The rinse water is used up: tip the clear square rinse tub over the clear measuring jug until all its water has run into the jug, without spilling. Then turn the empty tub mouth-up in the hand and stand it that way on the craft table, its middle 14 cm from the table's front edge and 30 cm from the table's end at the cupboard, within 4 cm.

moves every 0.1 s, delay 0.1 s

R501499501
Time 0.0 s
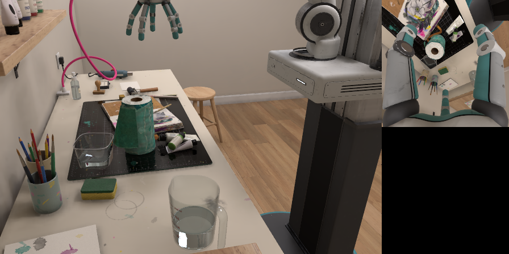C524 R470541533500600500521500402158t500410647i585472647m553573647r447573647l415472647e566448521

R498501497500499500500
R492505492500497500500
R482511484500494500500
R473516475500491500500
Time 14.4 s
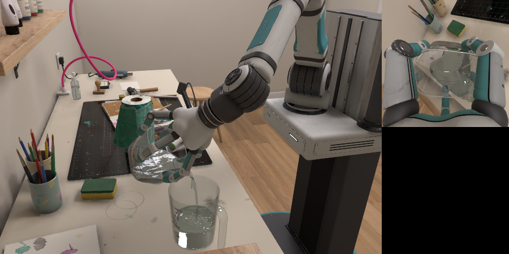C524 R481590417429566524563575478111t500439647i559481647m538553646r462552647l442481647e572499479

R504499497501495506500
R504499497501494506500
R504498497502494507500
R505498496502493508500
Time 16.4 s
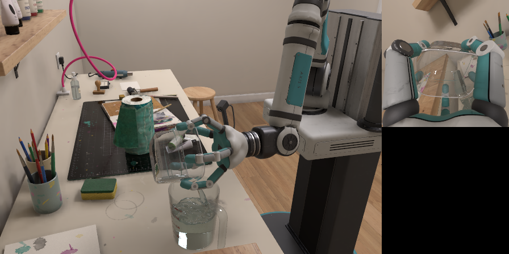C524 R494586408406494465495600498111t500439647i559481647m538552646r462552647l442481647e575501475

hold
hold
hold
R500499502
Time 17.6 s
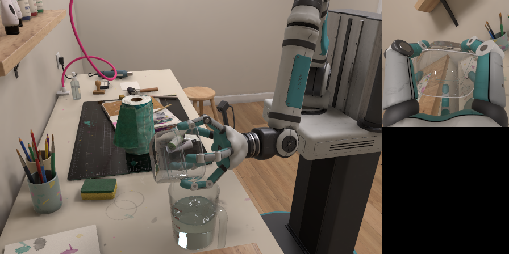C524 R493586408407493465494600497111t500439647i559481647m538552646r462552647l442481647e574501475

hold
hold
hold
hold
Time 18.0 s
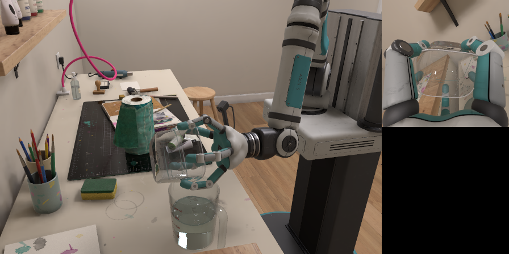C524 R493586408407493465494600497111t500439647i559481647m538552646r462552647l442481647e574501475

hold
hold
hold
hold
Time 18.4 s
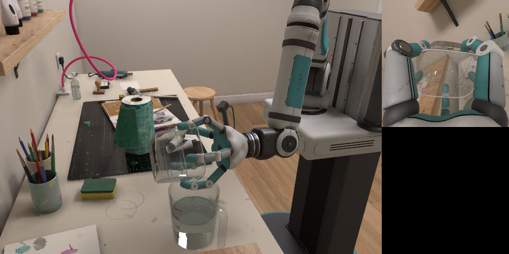C524 R493586408407493465494600497111t500439647i559481647m538552646r462552647l442481647e574501475

hold
hold
hold
hold
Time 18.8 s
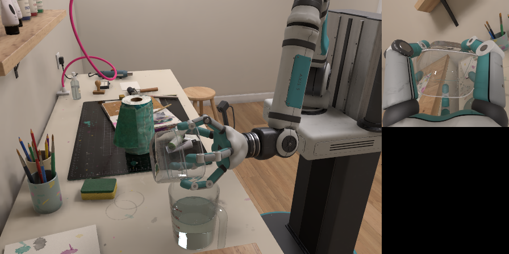C524 R493586408407493465494600497111t500439647i559481647m538552646r462552647l442481647e574501475

hold
hold
hold
hold
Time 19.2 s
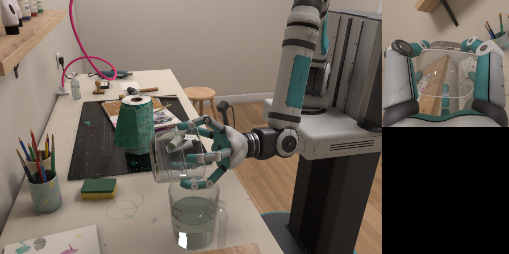C524 R493586408407493465494600497111t500439647i559481647m538552646r462552647l442481647e574501475

hold
hold
hold
hold
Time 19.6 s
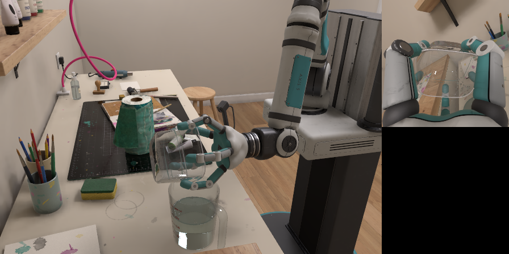C524 R493586408407493465494600497111t500439647i559481647m538552646r462552647l442481647e574501475

hold
hold
hold
hold
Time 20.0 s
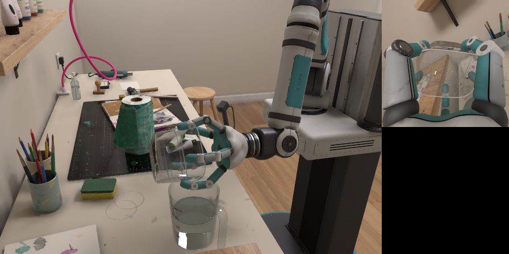C524 R493586408407493465494600497111t500439647i559481647m538552646r462552647l442481647e574501475

hold
hold
hold
hold
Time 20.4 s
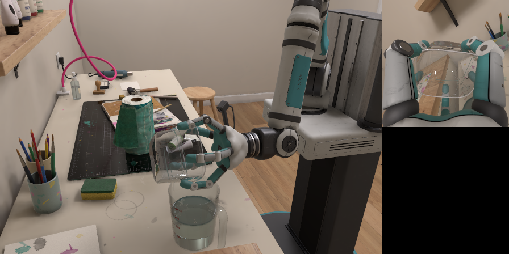C524 R493586408407493465494600497111t500439647i559481647m538552646r462552647l442481647e574501475

R498499501501500498500
R496499501503500494500
R495498503504500489500
R495497505505501485500
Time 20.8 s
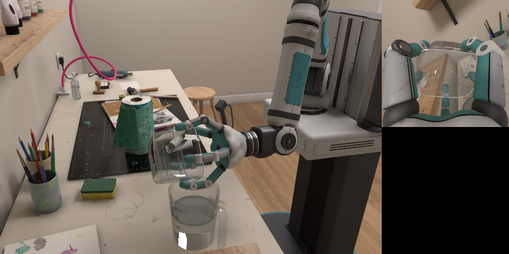C524 R492586408406498465498600499111t500439647i559481647m538552646r462552647l442481647e575500477

R495496509507501483500
R496495513507501483500
R498494519506502483500
R500493522506503482500
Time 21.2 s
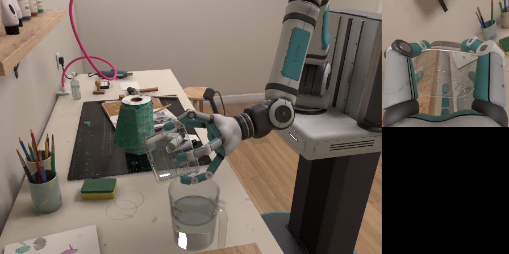C524 R490586412408523467522597508111t500439647i559481647m538552646r462552647l442481647e580493490

R501494525506503482500
R501495526506503482500
R501496526506503483500
R502498525505502485500
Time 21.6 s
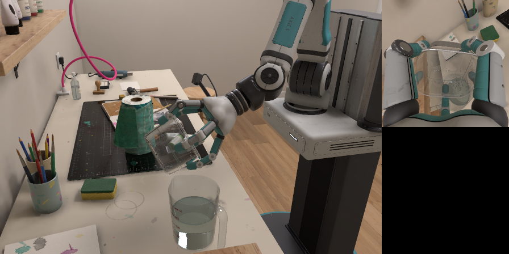C524 R490584422417550474547587515111t500439647i559481647m538552646r462552647l442481647e587488504

R503501525504502485500
R503503526504503485500
R503505525505503485500
R504509526505503484500
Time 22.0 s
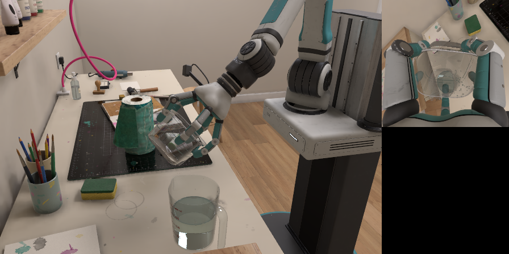C524 R492585433430569481566573518111t500439647i559481647m538552646r462552647l442481647e591487511

R505514526505503483500
R506518525505503482500
R507522524504503481500
R508527523504503481500
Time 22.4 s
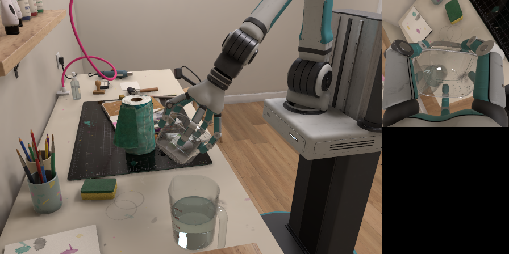C524 R494591444449585489583552519111t500439647i559481647m538552646r462552647l442481647e590487512

R509531521504503482500
R509535519504503482500
R509539518503502482500
R509543516503502483500
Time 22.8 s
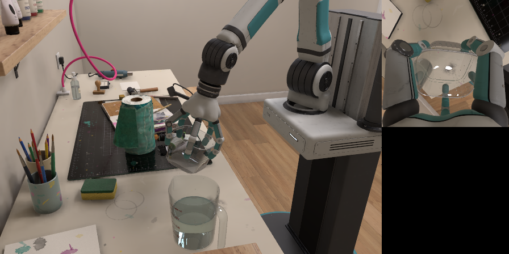C524 R498606453474597496595526518111t500439647i559481647m538552646r462552647l442481647e582488507

R508544513503502485500
R506538509502502489500
R504530506501501494500
R502520504500501497500
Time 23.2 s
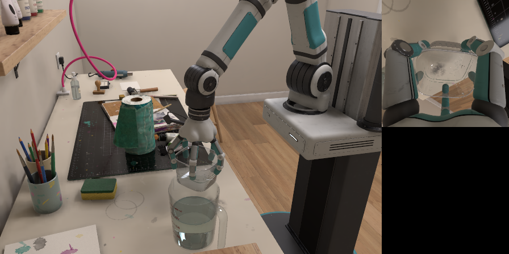C524 R502625459497600500599503515111t500439647i559481647m538552646r462552647l442481647e568493500

R501512502
R501507501500500500500
R501504501
R501501501
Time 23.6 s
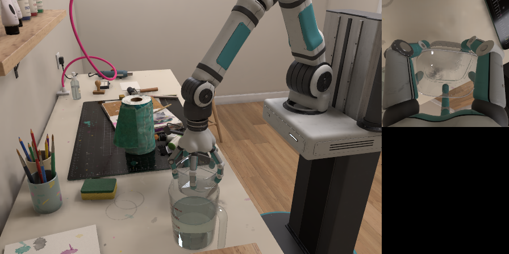C524 R503632460500600500599500515111t500439647i559481647m538552646r462552647l442481647e563496497

hold
hold
Rm488485499
R500498501t500504500i492503500m494493500r505493500l508503500
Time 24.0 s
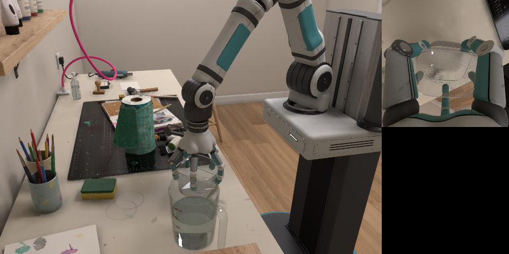C524 R503632460500600500599500515111t500439647i559481647m538552646r462552647l442481647e563496497

R500497501t500499500i500500501m500500501r500500501l500500501
R500497501i501500500m501500500r500501500l499500500
R501497501t500499500i501500500m501500500
R501497501r500500499l499500500
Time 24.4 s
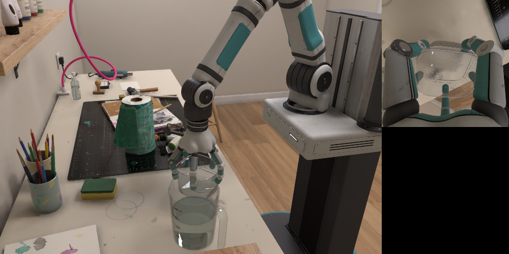C524 R503632460500600500599500515115t500437647i560480647m539554647r461554647l440481647e563496497

R501496501t500499500i501500500m500501500r499500500l499499500
R500496501t500494500i506498500m503503500r497503500l495498500
R500496501t500489500i510497500m505507500r495506500l491497500
R501495501t500486500i511496500m507509500r493509500l489496500
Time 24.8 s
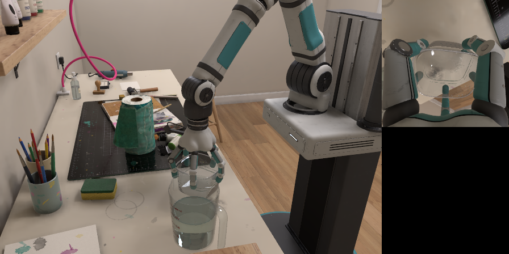C524 R503630460499600500599501515119t500435647i561480647m540555647r460556646l439480647e564495498

R501493501t500488500i511497500m506509500r493509500l488496500
R501490501t500490500i511497500m506509500r494509500l488496500
R501487501t500491500i511497500m506509500r494508500l489496500
R501480501t500492501i511497500m505507500r495507500l489496500
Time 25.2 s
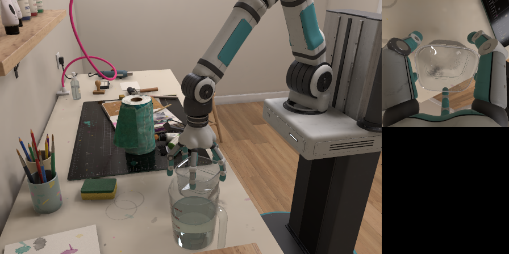C524 R503628460500600500599500515146t500420647i575476647m548566647r452566647l425476647e566494499

R500474501t500494500l493498499
R500469501t500496500i503499500
R501467501
R501471501
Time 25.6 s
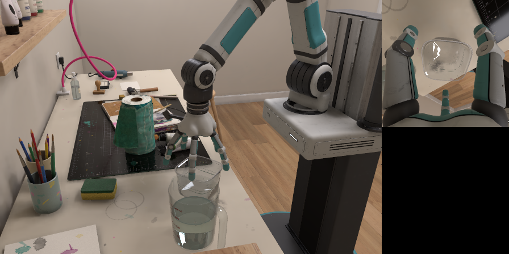C524 R503617460499600500599501515158t500411647i586472647m553573647r447573646l415472647e571492502

R500477501
R500485501
R501492501
hold
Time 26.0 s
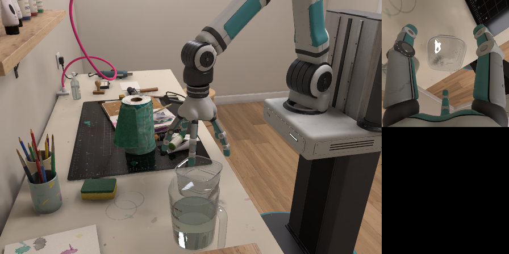C524 R503607460499600500599501515158t500410647i585473647m553573647r447573647l414472646e576490505

R500498501
R500499501
hold
hold
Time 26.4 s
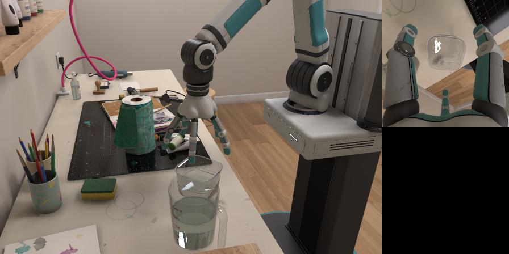C524 R503606460500600500599500515158t500410647i585473647m553573647r447573647l414472646e576490506

hold
hold
hold
hold
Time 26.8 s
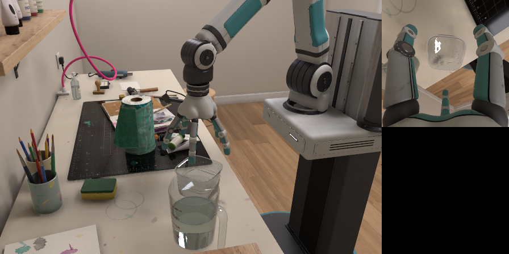C524 R503606460500600500599500515158t500410647i585473647m553573647r447573647l414472646e576490506

hold
hold
hold
hold
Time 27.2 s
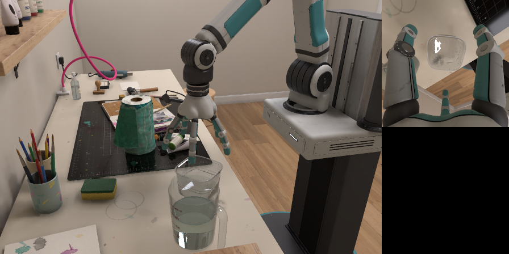C524 R503606460499600500599500515158t500410647i585473647m553573647r447573647l414472646e576490506

hold
hold
hold
hold
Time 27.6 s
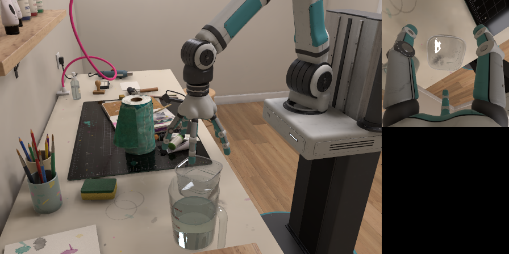C524 R503606460499600500599500515158t500410647i585473647m553573647r447573647l414472646e576490506

hold
hold
hold
hold
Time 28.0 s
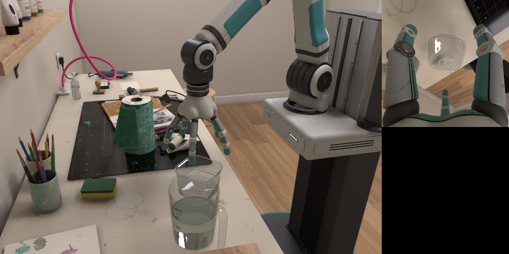C524 R503606460499600500599500515158t500410647i585473647m553573647r447573647l414472646e576490506

done
